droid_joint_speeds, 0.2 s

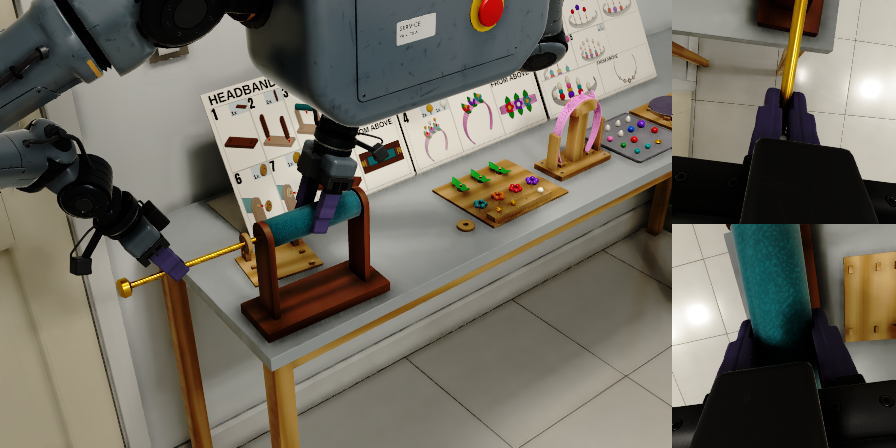R joints 26 36 -66 115 -66 -40 50, 274 -41 176, 1 37 -93, 100 -2 0, 46. L joints 21 66 -62 117 -48 -11 27, 280 201 177, -1 -50 -87, -100 3 0, 9. Torso joints 620. Base. Camera -713 546 909, 70 -45 -55, -56 -83 -3

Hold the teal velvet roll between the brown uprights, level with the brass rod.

[-0.01, 0.01, 0.00, 0.00, 0.01, 0.00, -0.01, 0.62, 0.07, -0.11, -0.07, 0.03, -0.03, -0.12, 0.09, 1.00, -0.002, 0.000, 0.000, 0.00]
